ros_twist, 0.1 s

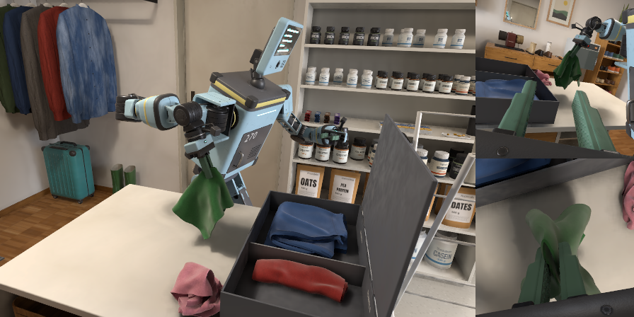R 240 -505 1060, 37 8 -93, 27 -96 2, 11. L 387 192 1063, -3 -99 14, -100 4 1, 40. Base. Camera 848 -1234 1467, -53 77 -35, 82 58 4

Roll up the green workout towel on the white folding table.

right_twist: {linear: {x: -0.106, y: 0.018, z: 0.083}, angular: {x: 0.03, y: -0.08, z: 0.03}}
right_gripper: {position: 0.006}
left_twist: {linear: {x: 0.000, y: 0.000, z: 0.000}, angular: {x: 0.00, y: 0.00, z: 0.00}}
left_gripper: {position: 0.040}
cmd_vel: {linear: {x: 0.000, y: 0.000}, angular: {z: 0.00}}
